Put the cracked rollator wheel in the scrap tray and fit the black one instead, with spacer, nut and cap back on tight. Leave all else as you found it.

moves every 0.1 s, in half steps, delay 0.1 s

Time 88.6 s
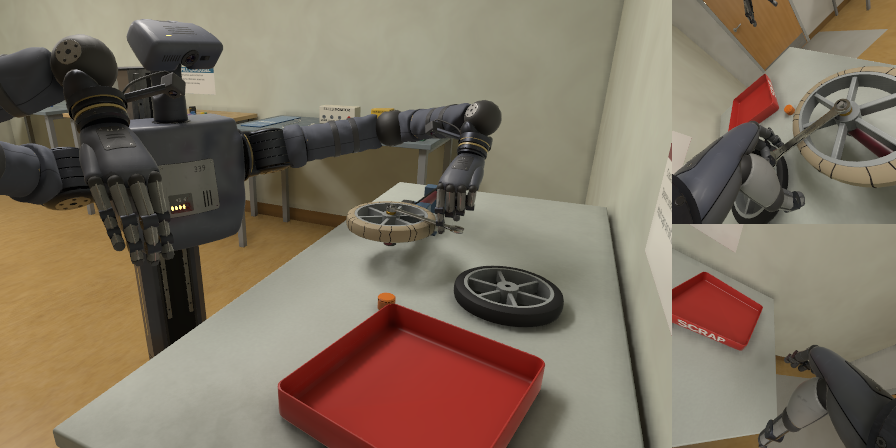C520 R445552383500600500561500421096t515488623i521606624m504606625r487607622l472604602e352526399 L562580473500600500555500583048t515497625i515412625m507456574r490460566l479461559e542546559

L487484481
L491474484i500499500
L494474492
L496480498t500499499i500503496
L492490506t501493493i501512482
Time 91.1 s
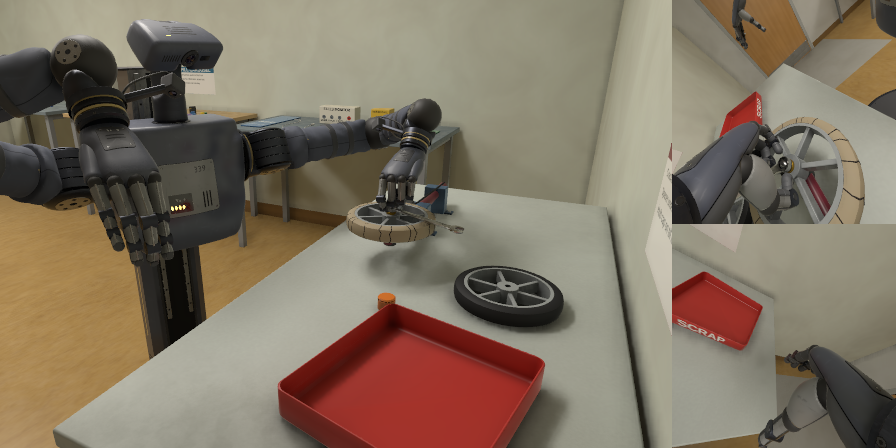C520 R445552383500600500561500421096t515488623i521606624m504606625r487607622l472604602e352526399 L534580485497600495553505584016t517475607i517431608m507457575r491460566l479461559e534553580

Lt501496500i501505500
Lt501498500i501506500
Li501506500
Lt500498500i500505500
Lt500497500i500501500
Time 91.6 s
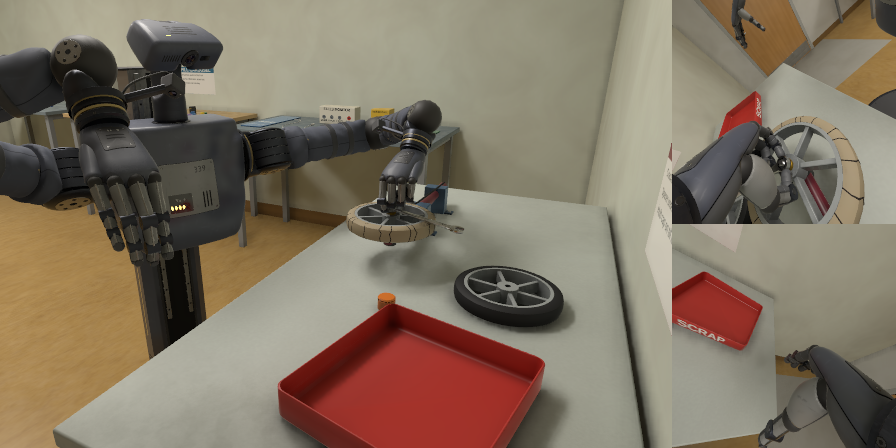C520 R445552383500600500561500421096t515488623i521606624m504606625r487607622l472604602e352526399 L534580485497600496553505584008t518471607i518438608m507457575r491460566l479461559e534553580

Lt500496499i500500499
Lt500497498i501506497m500500499
Lt501489494i503514492m500500497r499500497l500499498
Lt502481489i504521487l501500497
Lt502480489i504522486m500500497r500500497l501499497
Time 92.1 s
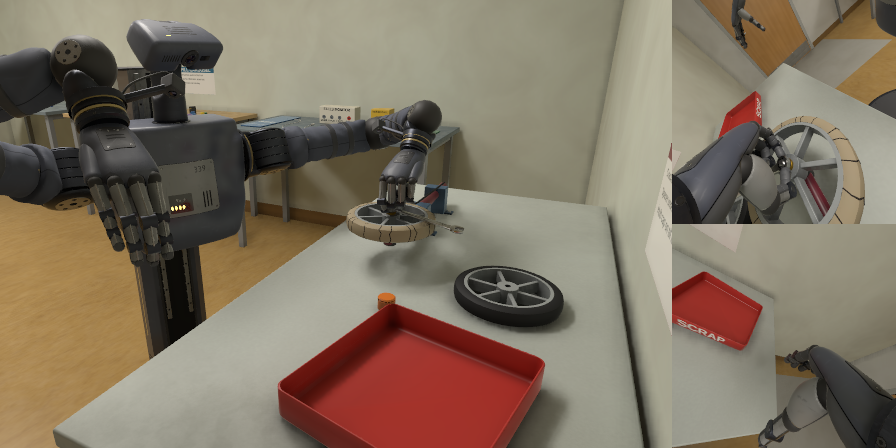C520 R445553383500600500561500421096t515488623i521606624m504606625r487607622l472604602e352526399 L534580485497600496553505584005t518468606i519440608m507457573r490460565l478461558e534553580

Lt503479489i504522485m500500497r500500497l501499498
Lm500500497r500500497l501500498
Lm500500497r500500497l500500498
Li505523484m500500497r500500497l500500498
hold
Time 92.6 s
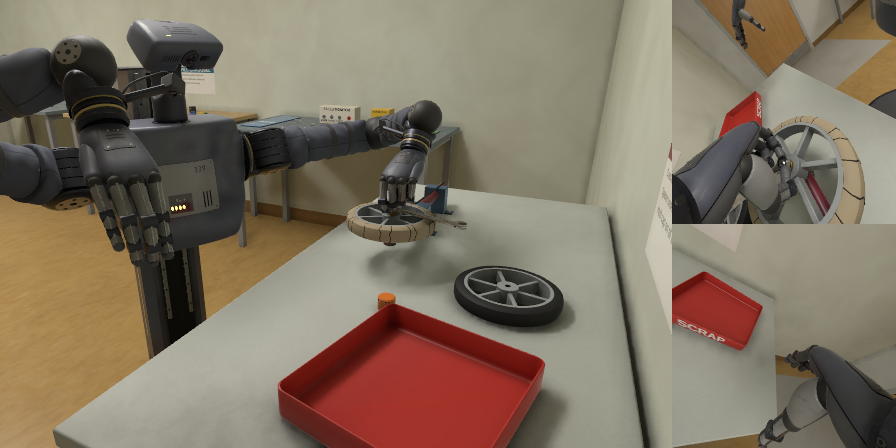C520 R445552383500600500561500421096t515488623i521606624m504606625r487607622l472604602e352526399 L534580485497600495553505584004t519467605i518440609m507457568r490460560l479460554e534553580

Lt501480489m500500497r500499497l500499498
L498496502
L498492502
L498484500i505523483m500499498r500499499l500499499
L498474502
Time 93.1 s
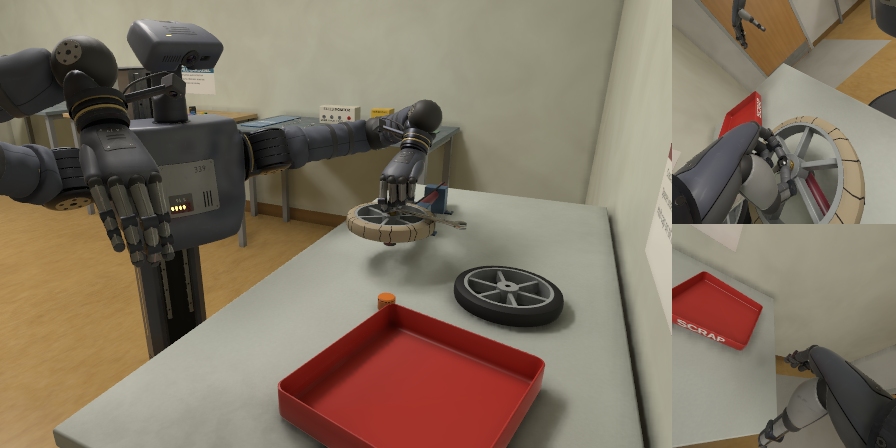C520 R445553383500600500561500421096t515488623i521606624m504606625r487607622l472604602e352526399 L534580485497600496553505584004t519467606i518440609m507457565r490459557l478459552e534553580

L498458502
L500452500m500499499r499499499l500500499
L504442498500498500500e505478486
L512436501500494500500
L532448506500484500500
